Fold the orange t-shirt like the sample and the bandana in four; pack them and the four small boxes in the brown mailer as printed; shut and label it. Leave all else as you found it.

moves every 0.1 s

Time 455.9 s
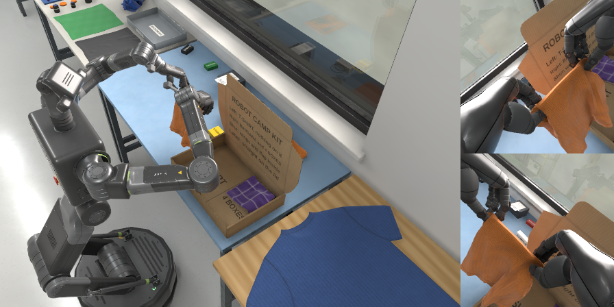C547 R470766552488597520554490583002t517542622i522561626m505559626r487552622l473553610e480743451 L449766580514598483404510475000t517455622i524439626m505440626r487448622l473445609e355761617

B496446501
B496451501
B496456500
B497460500
B498466500
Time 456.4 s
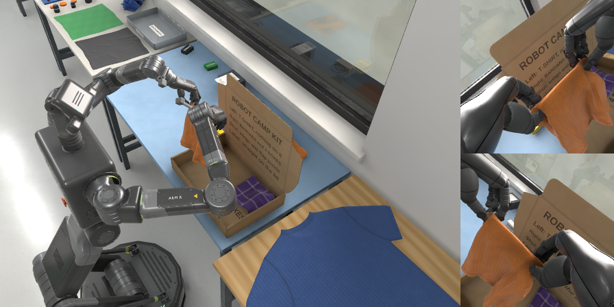C547 R483766530488597520554490584002t517542622i522561626m505559626r487552622l473553610e494743429 L462766559515598483404510475000t517455622i524439626m505440626r487448622l473445609e369761594

B498472500
B498478500
B499483501
B499489500
hold
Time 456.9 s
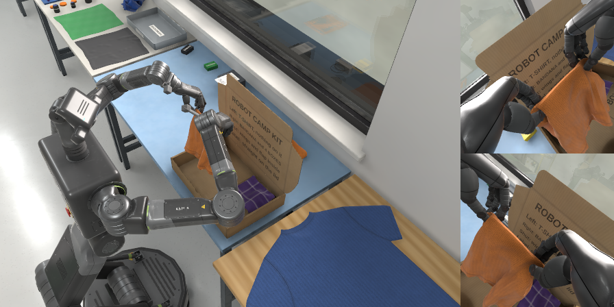C547 R488766522488597519554490584002t517543622i522561626m505559626r487552622l473553610e500743419 L467766551514598483404510475000t517455622i524439626m505440626r487448622l473445609e374761584

hold
hold
hold
hold
hold
